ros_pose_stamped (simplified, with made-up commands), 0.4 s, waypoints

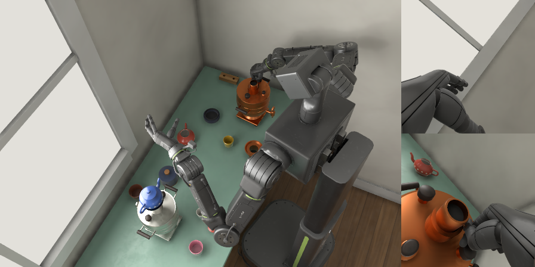R 505 -332 227, 0 0 -100, 91 41 0, 0, tips 27 58 85, 18 26 91, 6 38 52, -8 36 47, -19 35 42. L 456 279 638, 68 -73 2, -70 -65 -29, 81, tips 13 10 103, 18 -89 104, 3 -90 105, -11 -90 102, -24 -88 86. Base. Camera -231 704 1748, 41 -35 -84, -74 -66 -9
right_pose: {position: {x: 0.5051, y: -0.3322, z: 0.2267}, orientation: {x: -0.544, y: -0.839, z: -0.001, w: 0.002}}
right_gripper: {position: 0.0000}
right_thumb: {thumb_x: 0.0265, thumb_y: 0.0585, thumb_z: 0.0852}
right_index: {index_x: 0.0181, index_y: 0.0263, index_z: 0.0911}
right_middle: {middle_x: 0.0058, middle_y: 0.0380, middle_z: 0.0522}
right_ring: {ring_x: -0.0084, ring_y: 0.0362, ring_z: 0.0466}
right_little: {little_x: -0.0186, little_y: 0.0350, little_z: 0.0423}
left_pose: {position: {x: 0.4562, y: 0.2792, z: 0.6379}, orientation: {x: 0.594, y: -0.374, z: 0.688, w: 0.186}}
left_gripper: {position: 0.0806}
left_thumb: {thumb_x: 0.0126, thumb_y: 0.0103, thumb_z: 0.1033}
left_index: {index_x: 0.0177, index_y: -0.0890, index_z: 0.1043}
left_middle: {middle_x: 0.0033, middle_y: -0.0895, middle_z: 0.1053}
left_ring: {ring_x: -0.0106, ring_y: -0.0901, ring_z: 0.1021}
left_little: {little_x: -0.0237, little_y: -0.0879, little_z: 0.0857}
base: {forward: 0.0000, left: 0.0000, turn_left: 0.000}

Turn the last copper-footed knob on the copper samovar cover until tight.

right_pose: {position: {x: 0.5028, y: -0.3339, z: 0.2279}, orientation: {x: -0.545, y: -0.839, z: -0.001, w: 0.001}}
right_thumb: {thumb_x: 0.0195, thumb_y: 0.0590, thumb_z: 0.0871}
right_index: {index_x: 0.0202, index_y: 0.0159, index_z: 0.0839}
right_ring: {ring_x: -0.0085, ring_y: 0.0355, ring_z: 0.0470}
right_little: {little_x: -0.0183, little_y: 0.0350, little_z: 0.0423}
left_pose: {position: {x: 0.4529, y: 0.2776, z: 0.6391}, orientation: {x: 0.593, y: -0.375, z: 0.688, w: 0.185}}
base: {forward: -0.0003, left: -0.0001, turn_left: -0.001}
